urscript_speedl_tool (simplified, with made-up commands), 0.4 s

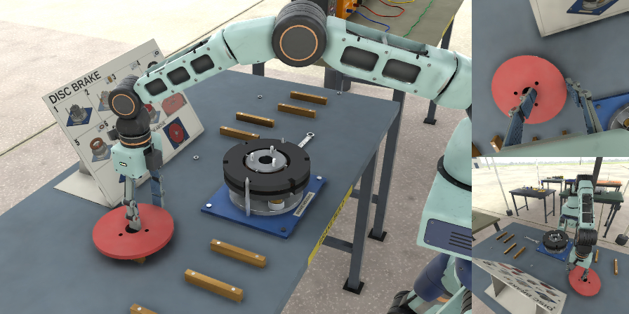R -217 713 912, 0 100 1, 48 0 88, 72. Base. Camera 758, -1 53 84, 100 3 0

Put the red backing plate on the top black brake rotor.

speedl(in_tool([0.001, -0.001, -0.066, 0.00, 0.00, 0.00]), a=5)
rq_move(139)
set_base([0.000, 0.000, 0.000])
